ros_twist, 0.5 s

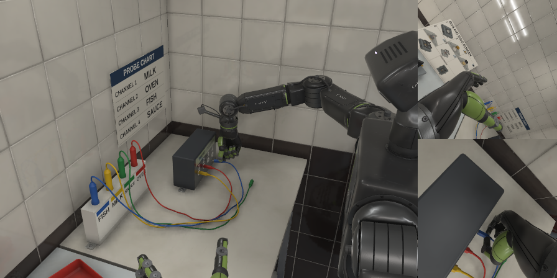R 521 -388 45, -1 57 -82, -1 -82 -57, 0, tips 17 36 107, 19 56 108, 7 45 63, -10 43 56, -22 41 51. L 325 366 378, 56 -82 13, -83 -55 11, 96, tips 15 12 123, 21 -106 124, 4 -106 125, -13 -107 122, -28 -104 102. Base. Camera 147 741 797, 31 -82 -48, -94 -35 1

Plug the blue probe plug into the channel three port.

right_twist: {linear: {x: 0.022, y: 0.001, z: 0.002}, angular: {x: 0.00, y: 0.00, z: 0.00}}
right_gripper: {position: 0.000}
right_thumb: {thumb_x: 0.000, thumb_y: 0.000, thumb_z: 0.000}
right_index: {index_x: 0.000, index_y: 0.000, index_z: 0.000}
right_middle: {middle_x: 0.000, middle_y: 0.000, middle_z: 0.000}
right_ring: {ring_x: 0.000, ring_y: 0.000, ring_z: 0.000}
right_little: {little_x: 0.000, little_y: 0.000, little_z: 0.000}
left_twist: {linear: {x: 0.000, y: 0.000, z: 0.000}, angular: {x: 0.00, y: 0.00, z: 0.00}}
left_gripper: {position: 0.096}
left_thumb: {thumb_x: 0.000, thumb_y: 0.000, thumb_z: 0.000}
left_index: {index_x: 0.000, index_y: 0.000, index_z: 0.000}
left_middle: {middle_x: 0.000, middle_y: 0.000, middle_z: 0.000}
left_ring: {ring_x: 0.000, ring_y: 0.000, ring_z: 0.000}
left_little: {little_x: 0.000, little_y: 0.000, little_z: 0.000}
cmd_vel: {linear: {x: 0.000, y: 0.000}, angular: {z: 0.000}}
